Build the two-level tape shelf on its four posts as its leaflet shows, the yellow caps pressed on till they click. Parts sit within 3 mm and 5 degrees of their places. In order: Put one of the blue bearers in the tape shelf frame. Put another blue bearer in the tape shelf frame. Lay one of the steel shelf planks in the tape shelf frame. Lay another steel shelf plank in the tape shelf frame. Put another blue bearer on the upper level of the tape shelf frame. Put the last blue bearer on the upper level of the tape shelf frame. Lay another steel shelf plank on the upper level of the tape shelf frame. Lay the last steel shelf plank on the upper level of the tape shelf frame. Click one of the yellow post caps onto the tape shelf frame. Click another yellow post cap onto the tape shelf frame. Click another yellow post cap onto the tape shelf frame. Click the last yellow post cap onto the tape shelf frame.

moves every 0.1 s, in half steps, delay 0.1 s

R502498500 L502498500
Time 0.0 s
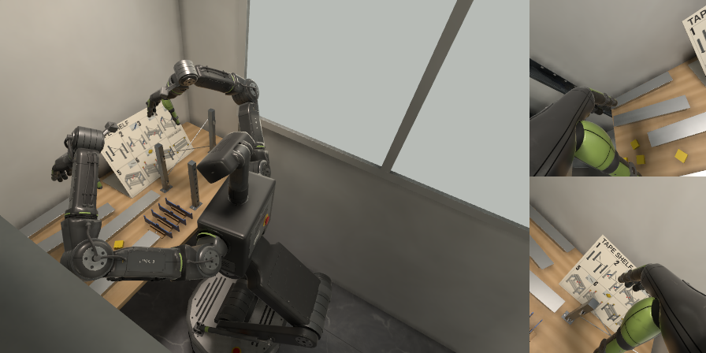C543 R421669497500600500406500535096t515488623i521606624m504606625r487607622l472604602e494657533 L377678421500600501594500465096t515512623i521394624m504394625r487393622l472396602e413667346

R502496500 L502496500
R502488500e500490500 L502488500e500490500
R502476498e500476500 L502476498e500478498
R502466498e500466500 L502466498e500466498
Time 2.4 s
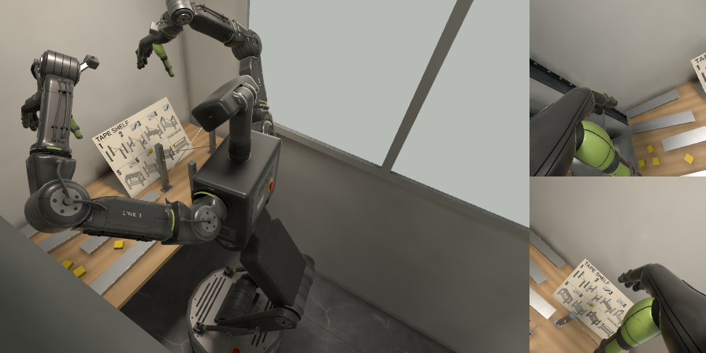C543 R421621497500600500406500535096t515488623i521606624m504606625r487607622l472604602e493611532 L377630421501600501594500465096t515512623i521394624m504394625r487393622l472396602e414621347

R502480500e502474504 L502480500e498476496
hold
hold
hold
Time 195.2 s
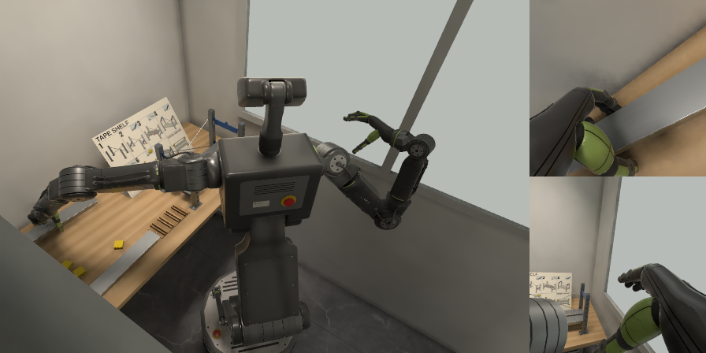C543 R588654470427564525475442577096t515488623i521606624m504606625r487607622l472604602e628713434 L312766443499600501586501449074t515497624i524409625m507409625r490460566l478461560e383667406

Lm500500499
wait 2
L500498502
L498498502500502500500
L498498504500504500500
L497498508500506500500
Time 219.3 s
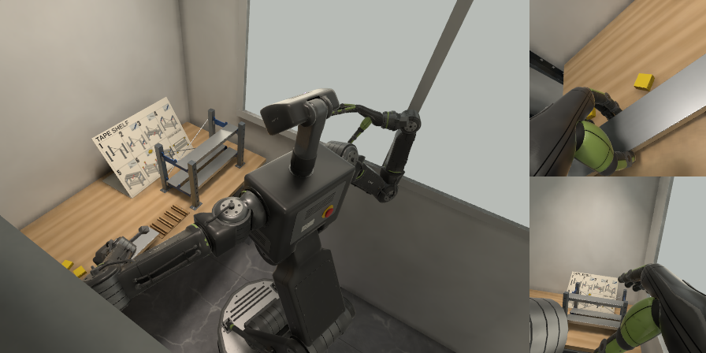C543 R581654481424564488442442557096t515488623i521606624m504606625r487607622l472604602e634713467 L390759398500600500587500451052t515486625i524419625m506419625r490459558l478460553e431666328

L500490502500498500500t501480497i499511499m500512498r500499498l500499499
Ll500499499
Lt501474495i499513499m499514497r500499499
Lt502466492i499516497m499517495r500499499
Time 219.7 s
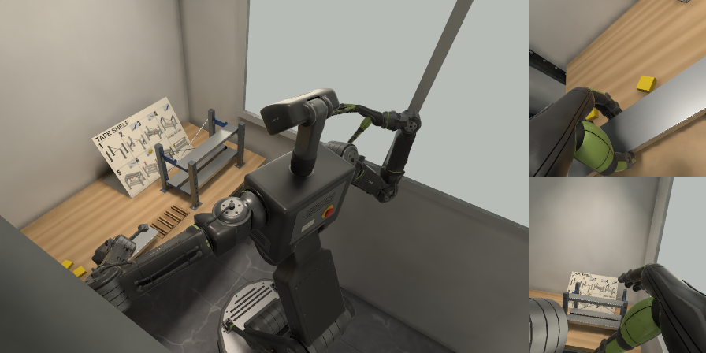C543 R581654481424564488442442557096t515488623i521606624m504606625r487607622l472604602e634713467 L390757398500600500588500452053t515488625i524420626m507420626r490458556l478458551e432665326

L502494504t503461489i498519496m499520494
L501482510t503460489i498520496m499521494
L504466522
L511448543t503462490i499519497
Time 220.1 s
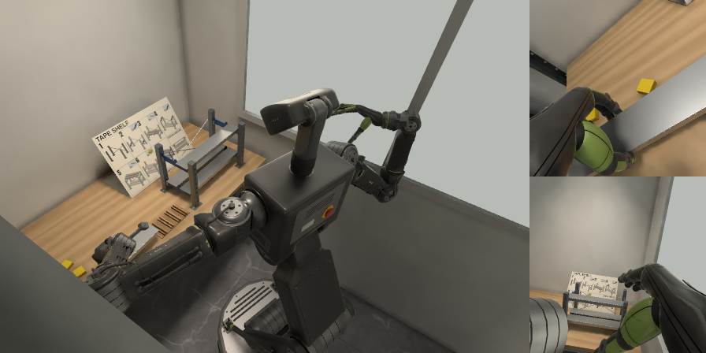C543 R581654481424564488442442557096t515488623i521606624m504606625r487607622l472604602e634713467 L390755399500600501588500452052t514487625i523420625m506420626r490457556l478458551e432665326

L515434561t503465491i499517497m500518495
L519424570t503469493i499515498m500516496
L520420574t502472494i499513498m500515496
L520420576t502474495i499512499m500514497
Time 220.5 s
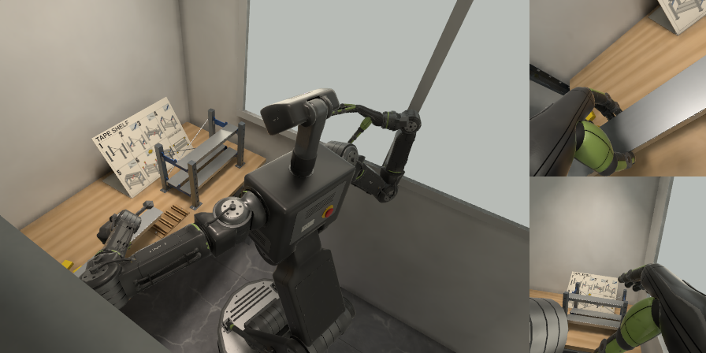C543 R581654481424564488442442557096t515488623i521606624m504606625r487607622l472604602e634713467 L394740412500600501588500452052t515487625i524420625m506420626r490457556l478458551e430664329

L520422574500502500500t502475496m500513497
L520422574t502476496i499511499
L520422574t502475495i499512498
L522422576t502472494i499513498m499514496
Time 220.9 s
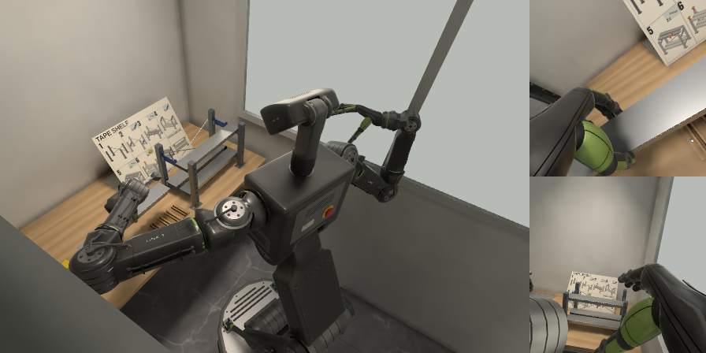C543 R581654481424564488442442557096t515488623i521606624m504606625r487607622l472604602e634713467 L398723429500600501587500451053t515488625i524420626m507420626r490457556l478458551e423662339

L524424578t502467492i499516497m499517495
L526426578t503463491i499518497m499519495
L532436581502502500500t503462490m499519494
L540448587t503463490e483466589
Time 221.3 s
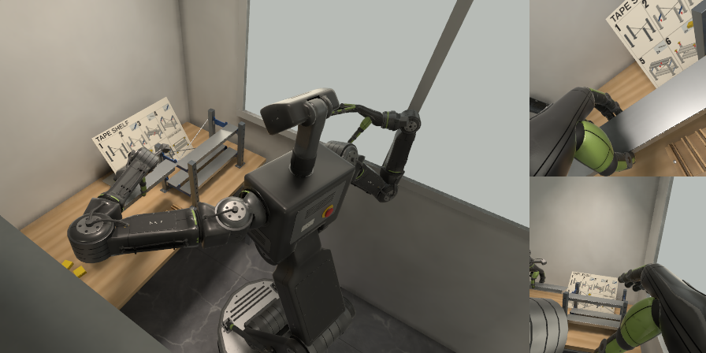C543 R581654481424564488442442557096t515488623i521606624m504606625r487607622l472604602e634713467 L404707446500600501587500451052t515487624i524420625m506420626r490457556l478458551e417656354

L543464590502502500500t503465491i498517497m499518495e489470597
L543478594t502467492i498516497m500517495e494478602
L543488598500502500500t502469493i499515498m500516496e502480608
L543492599t502471494i499514498m500515496e510484609
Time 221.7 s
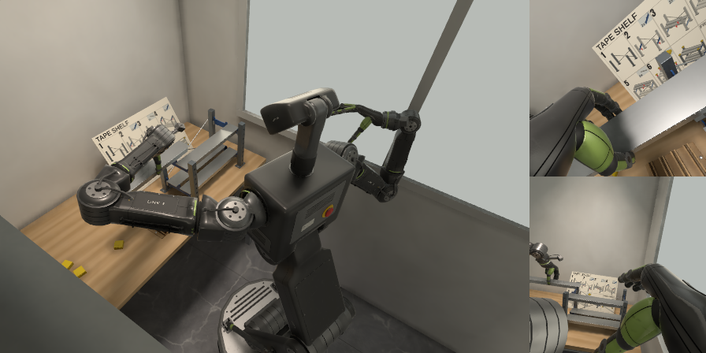C543 R581654481424564488442442557096t515488623i521606624m504606625r487607622l472604602e634713467 L414701466501600502586500450052t515487624i523420625m506420626r490457556l478458551e414650375

L543496599t502473494i499513498e516492606
L543496598502502500500t502474495i499512498m499514497e524494604
L541496597m499513497e531496599
L539498595t502472495m499514497e537500595
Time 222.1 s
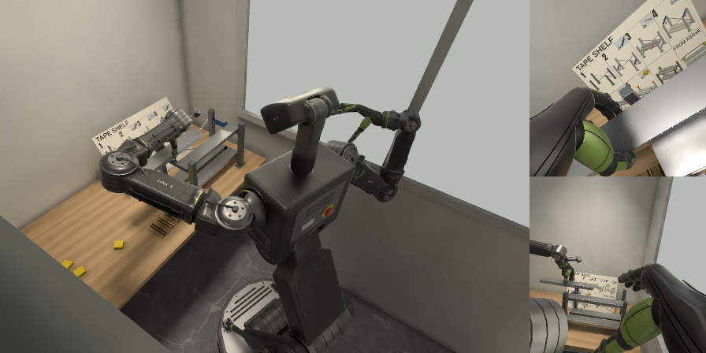C543 R581654481424564488442442557096t515488623i521606624m504606625r487607622l472604602e634713467 L423700489501600501586500449052t515488624i524420625m506420626r490457556l478458551e418647399

L541500595t502471494i499514498m500515496e545504596
L541498597t502470494e553506594
L541502597t502469493m500516496e559512589
L541504595504500502500t502468493i499515498e568514587
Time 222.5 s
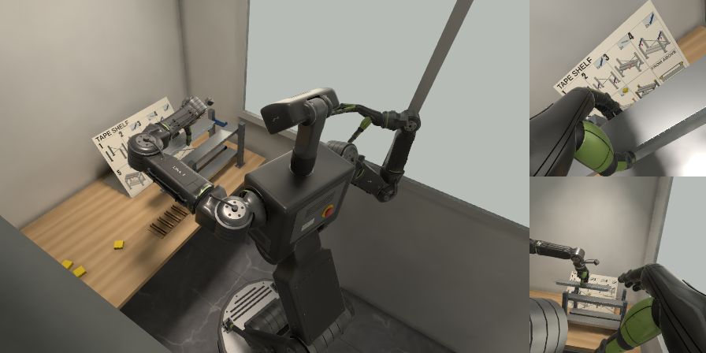C543 R581655481424564488442442557096t515488623i521606624m504606625r487607622l472604602e634713467 L433701511501600501586499449052t515487624i524420625m507420626r490457556l478458551e428648421

L539510589e572518580
L538518579
L528526558502502500500e558536553
L512526527t502469494e528540526
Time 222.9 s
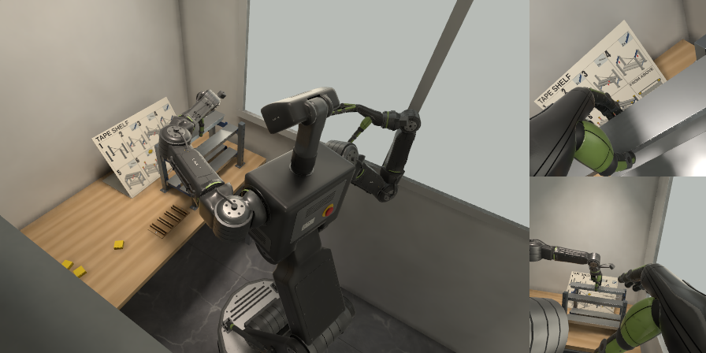C543 R582655481424564488442442557096t515488623i521606624m504606625r487607622l472604602e634713467 L442705530501600502586500448052t515487624i524420625m507420626r490457556l478458551e444652439

L500520504e507532511
hold
hold
hold
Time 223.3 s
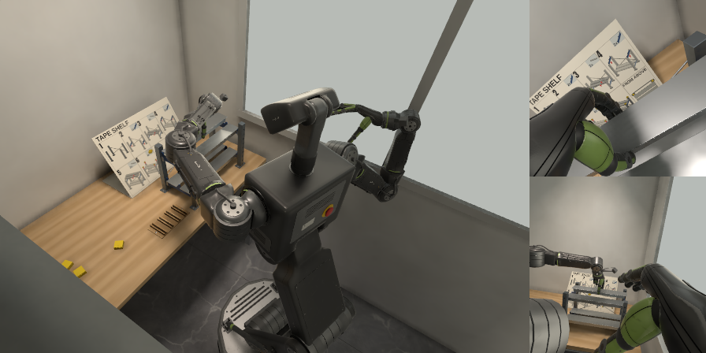C543 R581654481424564488442442557096t515488623i521606624m504606625r487607622l472604602e634713467 L442709533501600502585500448052t515487625i524420625m507420626r490457556l478458551e448659442

hold
hold
hold
L499496492
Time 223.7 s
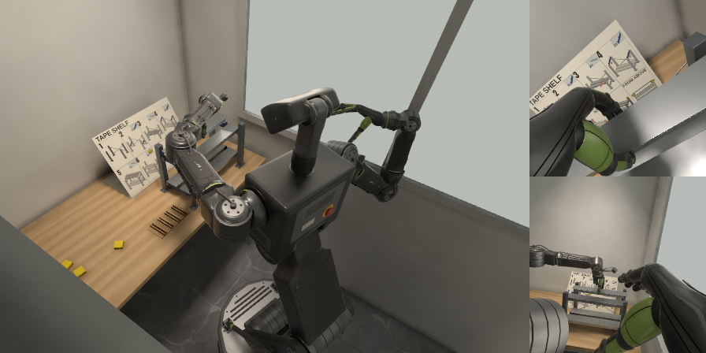C543 R582655481424564488442442557096t515488623i521606624m504606625r487607622l472604602e634713467 L442709533501600502585500448052t515487625i524420625m507420626r490457556l478458551e448659442

hold
hold
hold
L500496496
L498498498498498500500
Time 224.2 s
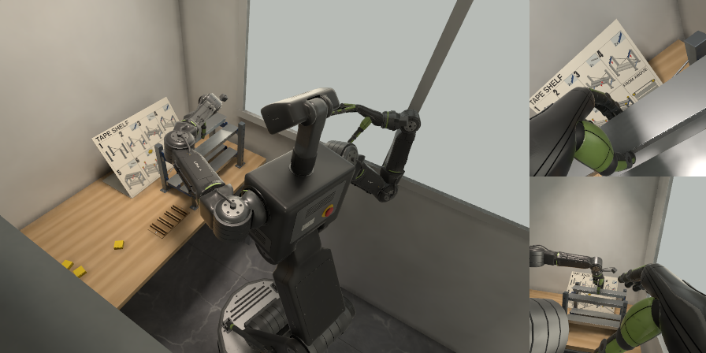C543 R581654481424564488442442557096t515488623i521606624m504606625r487607622l472604602e634713467 L442709532501600502585501448052t515487625i524420625m507420626r490457556l478458551e447658442

L496502498
L498506498498498500500
L498506498
L498508498t503469493
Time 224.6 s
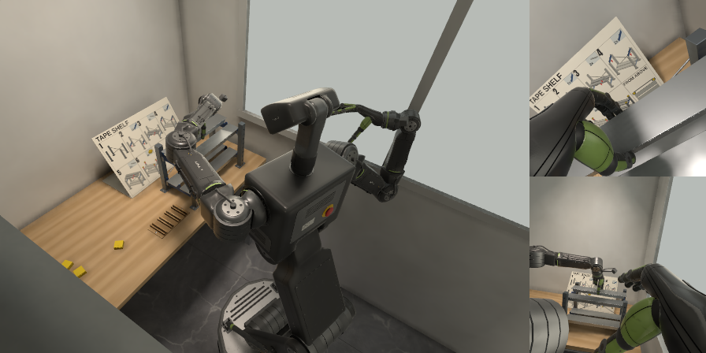C543 R581655481424564488442442557096t515488623i521606624m504606625r487607622l472604602e634713467 L442710532501600501586500449052t515487625i524420625m507420626r490457556l478458551e448659442

L500508498
L500508498
L500506496
L500506496
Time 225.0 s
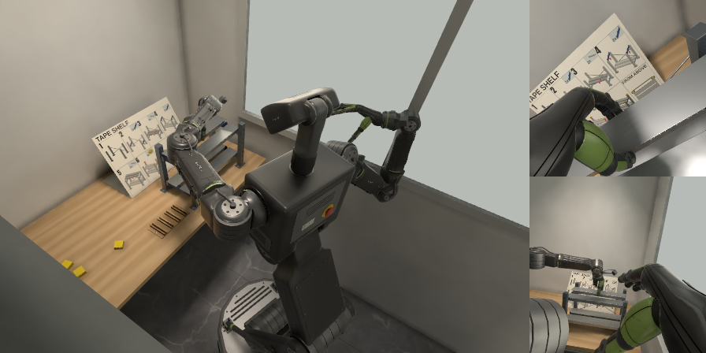C543 R581654481424564488442442557096t515488623i521606624m504606625r487607622l472604602e634713467 L442713533501600501586500449052t515487625i524420625m507420626r490457556l478458551e448661443

L500506496
L500508496
L500508496
L500506498
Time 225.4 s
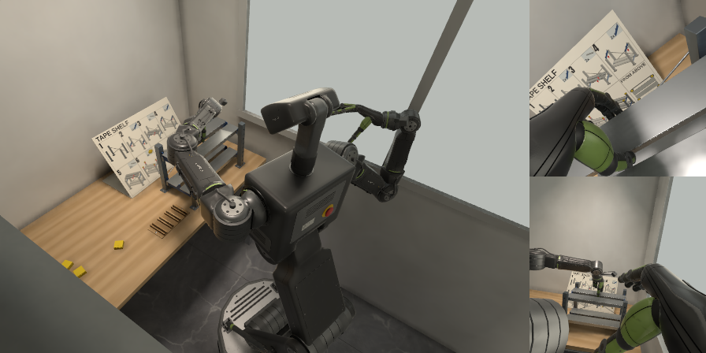C543 R581654481424564488442442557096t515488623i521606624m504606625r487607622l472604602e634713467 L442715532501600501586500449052t515487625i524420625m507420626r490457556l478458551e448662443

L500504498
hold
hold
Lt501484498i499508499m499508498
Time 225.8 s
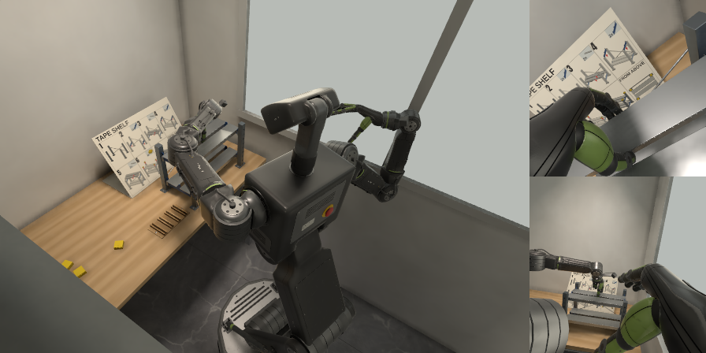C543 R581654481424564488442442557096t515488623i521606624m504606625r487607622l472604602e634713467 L442716533501600501586500449052t515487624i524420625m507420626r490457556l478458551e449663443

L498498498t500501500i500501500m500501500
Lt500502500i500498500m500498500
Lt500503500i500496500m500496500
Lt500502500i500496500m500496500
hold
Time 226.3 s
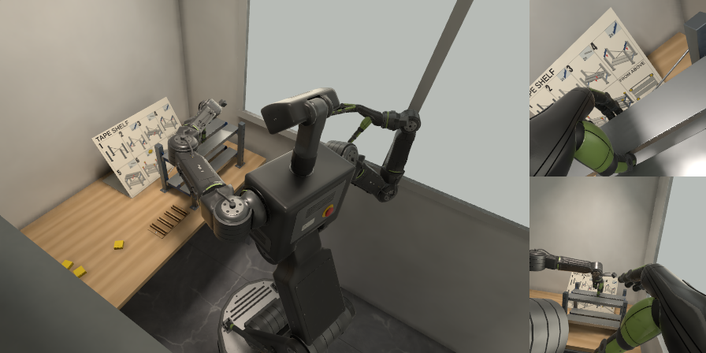C543 R581654481424564488442442557096t515488623i521606624m504606625r487607622l472604602e634713467 L441716533501600501586500449058t515490624i524417625m507416626r490457556l478458551e449663443

Lt500503500i500501500m500499500
Li500501500
L500498496
L497494490t500504500
L493488483
L488482477
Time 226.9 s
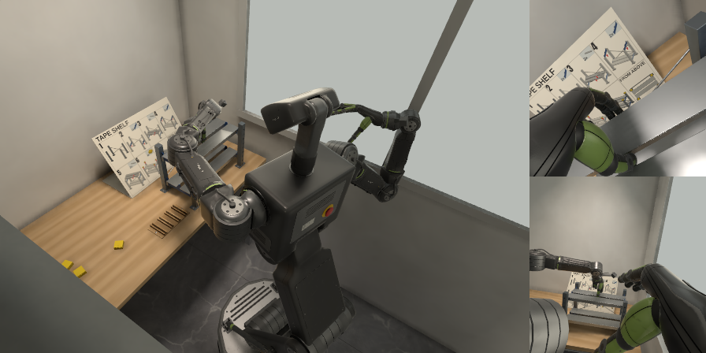C543 R581655481424564488442442557096t515488623i521606624m504606625r487607622l472604602e634713467 L441716532501600501586500449059t516491625i524417625m507416626r490457556l478458551e447662442

L486478475t499504499
L486474473
L484468473r500500501
L486470477t500498500m500501500r500503503l500501501
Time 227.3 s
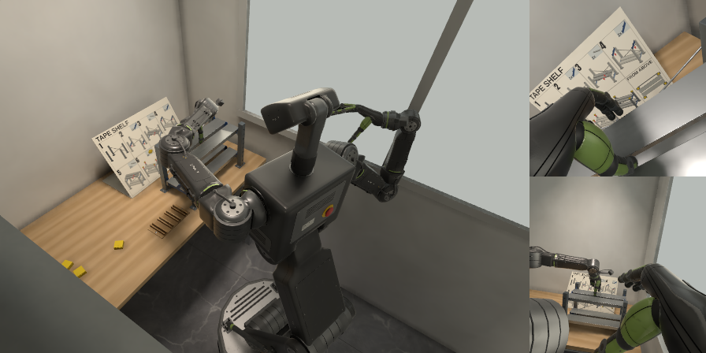C543 R581654481424564488442442557096t515488623i521606624m504606625r487607622l472604602e634713467 L438712528501600501586500449063t515494624i524417625m507416626r490457556l478458551e442660438

L491476483t500496501r500502506l501502505
L495486490r500501504l500502504
Lt500497500r500500506l501501506
hold
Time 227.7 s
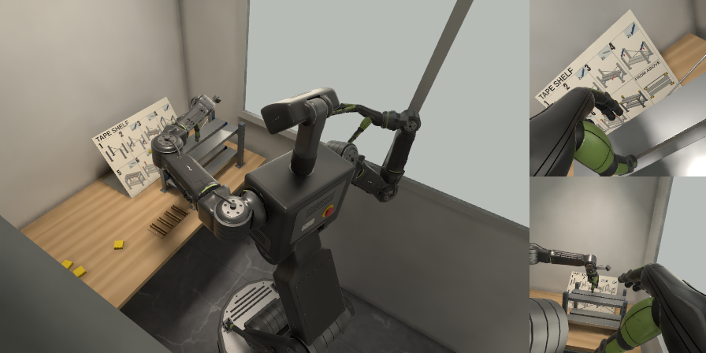C543 R581654481424564488442442557096t515488623i521606624m504606625r487607622l472604602e634713467 L436707524501600501586500449060t515491625i524417625m507416626r490460561l478460555e439658435

Lr500500504l501501504
L500496494t500495500i500505500m499506499
L495496484r500500502
L488494471500498500500t500495500i500505500m500505500
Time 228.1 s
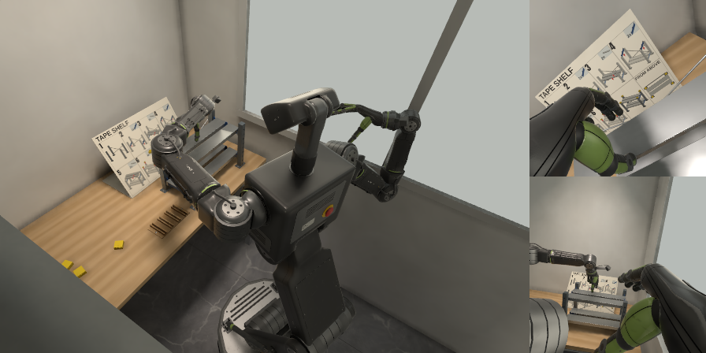C543 R581655481424564488442442557096t515488623i521606624m504606625r487607622l472604602e634713467 L436707524501600501586500449057t515489624i524418625m507418626r490460565l479461559e439658435

L480492444500496500500t500496500i500505500m500505500
L474488418500496500500t500496500i500505500
L467486401500494500500t500496500
L464486395500494500500t500497500i499502500m500502500
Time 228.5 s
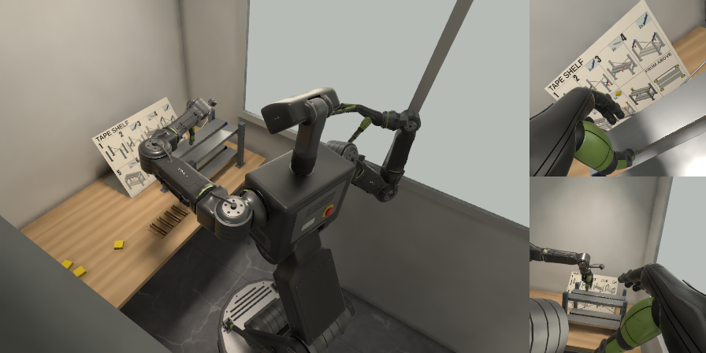C543 R581654481424564488442442557096t515488623i521606624m504606625r487607622l472604602e634713467 L431706510500600501588500452043t516483624i524425626m506425625r490460566l479461560e427657421

L458494397498494500500t500486498i499507499m500507499r500500497l500499498
L451502400498494500500t500496500i499502500m500502500r500500499l500499500e459498411
L445514406498494498500t499502500i500499500m500499500r499500500e465502409
L439522411498494498500l500500501e471510408
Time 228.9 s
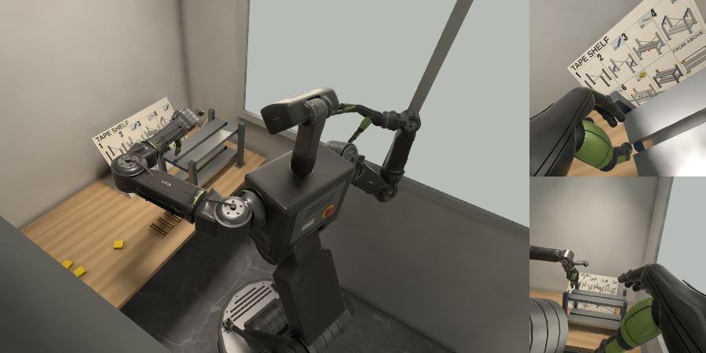C543 R581654481424564488442442557096t515488623i521606624m504606625r487607622l472604602e634713467 L423705491500600501589501455029t516474623i523430625m506430625r490460565l479461558e419657406

L430530414498494500500r500500501e478518414
L428536420500494500500e484518415
L428538424500494500500e490516419
L427540428500494500500e494520425
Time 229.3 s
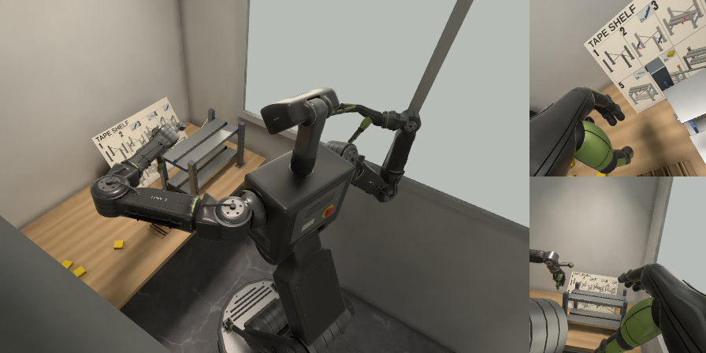C543 R581654481424564488442442557096t515488623i521606624m504606625r487607622l472604602e634713467 L408711473500600501591500459039t515480624i523427625m506427625r490460566l479461559e414660386

L427544430500494500500e499518432
L427546430500494500500e503514436
L429546430500494500500
L431548431500494500500
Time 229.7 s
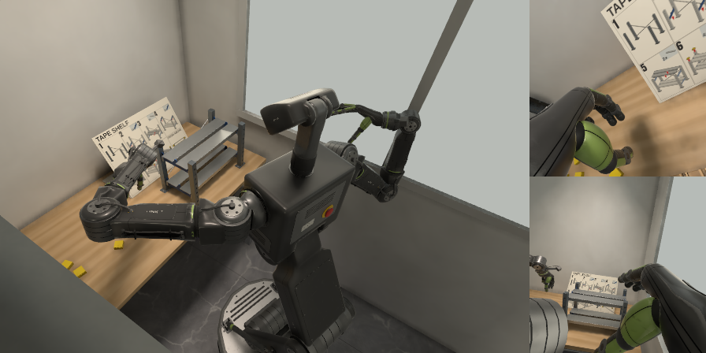C543 R581654481424564488442442557096t515488623i521606624m504606625r487607622l472604602e634713467 L392721457500600501593500464039t515481624i523427625m506426625r490460566l479461559e414663371

L433550431500494500500
L433550429500494502500
L435548427500494502500
L436546423500494500500
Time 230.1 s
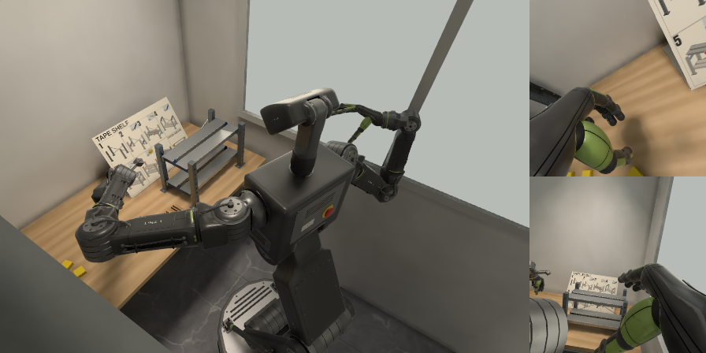C543 R581654481424564488442442557096t515488623i521606624m504606625r487607622l472604602e634713467 L376733442500600501595500468039t515481624i523427625m506426625r490460566l479461559e415667360

L436542421500496500500e511504465
L438538421500496500500e508498473
L438536419
L438536419500498502500
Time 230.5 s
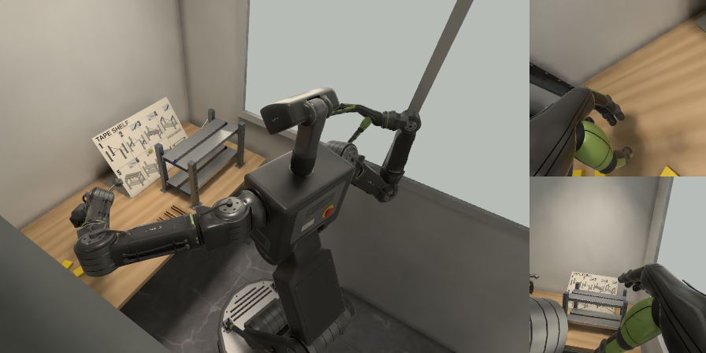C543 R581654481424564488442442557096t515488623i521606624m504606625r487607622l472604602e634713467 L360744422501600500596500472039t515481624i523427625m506426625r490460566l479461559e418669351

L440536419500496502500
L440536419
L447540430500498500500
L458544445
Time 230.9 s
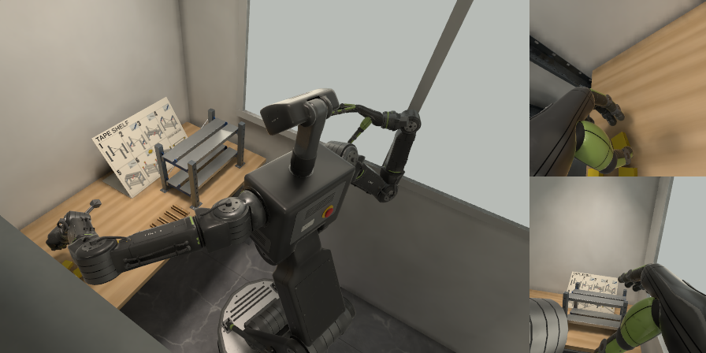C543 R581654481424564488442442557096t515488623i521606624m504606625r487607622l472604602e634713467 L348751406500600501596500473039t515481624i523427625m506426625r490460566l479461559e419671349

L478538470
L495528492
L500516502
hold
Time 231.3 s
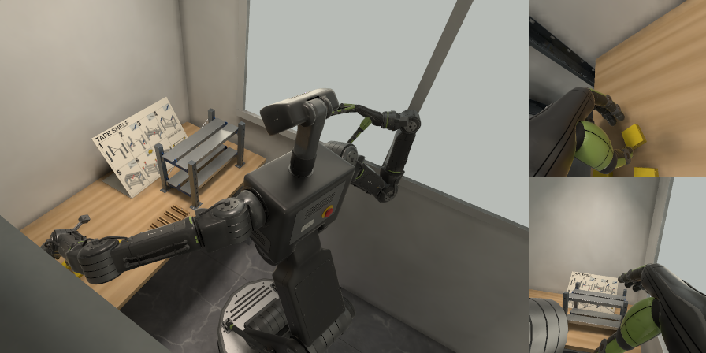C543 R581654481424564488442442557096t515488623i521606624m504606625r487607622l472604602e634713467 L342760399500600501596500474039t515481624i523427625m506426625r490460566l479461559e419674351

hold
hold
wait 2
L502498504
hold
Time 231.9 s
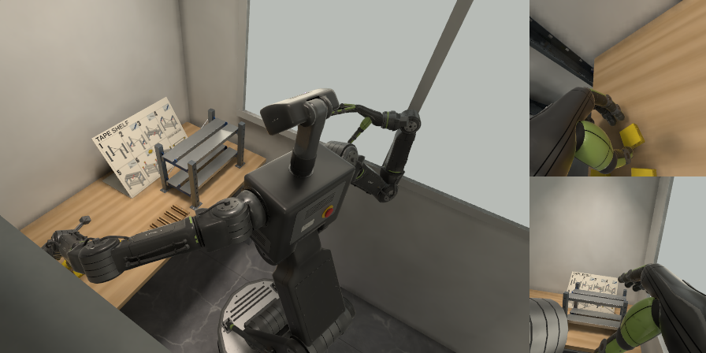C543 R581654481424564488442442557096t515488623i521606624m504606625r487607622l472604602e634713467 L342761399500600501597500474039t515481624i523427625m506426625r490460566l479461559e418675352

hold
hold
L504500502t500502500i500498500m500498500
L504504502500498500500
L504508500i500498500
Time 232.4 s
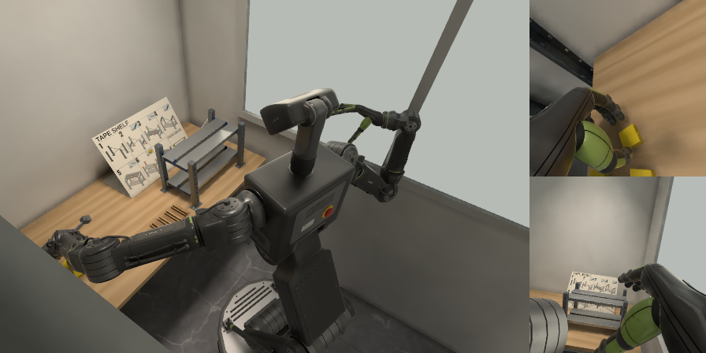C543 R581654481424564488442442557096t515488623i521606624m504606625r487607622l472604602e634713467 L342761399500600501597500474040t515481624i523426625m506426625r490460566l479461559e418675352

L504510500500498500500
L504510502
L502510502
L500510500
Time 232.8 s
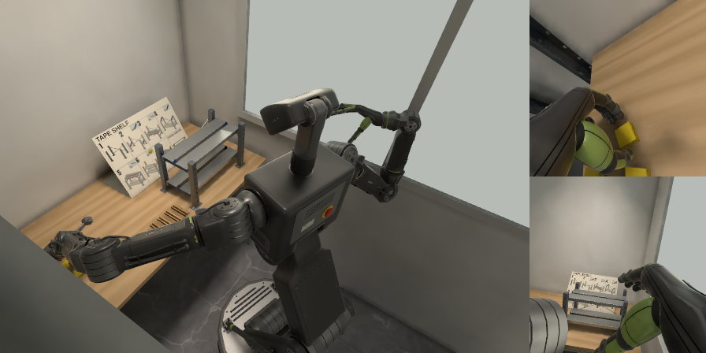C543 R581654481424564488442442557096t515488623i521606624m504606625r487607622l472604602e634713467 L343763400500600501597500475043t514482624i523424625m506425625r490460566l479461559e418676353

L500508500
L502508500
L502510500
hold
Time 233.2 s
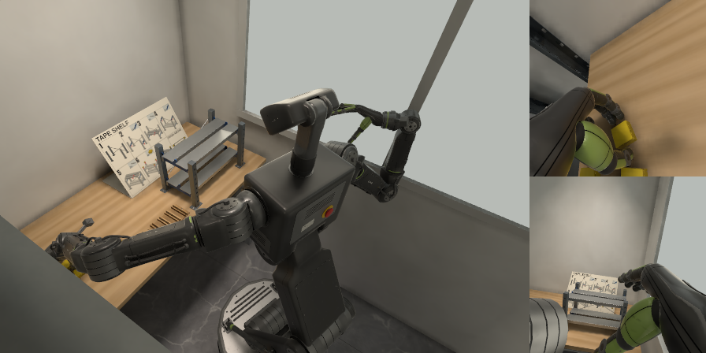C543 R581654481424564488442442557096t515488623i521606624m504606625r487607622l472604602e634713467 L343765400500600501597500475043t514482624i523424625m506425625r490460566l479461559e418677354

hold
hold
Lt501489500i500511500m500510500
Lt501491499i500504499m500504499r500500499
Lt502477495i499511498m500510497r500500497l500500498
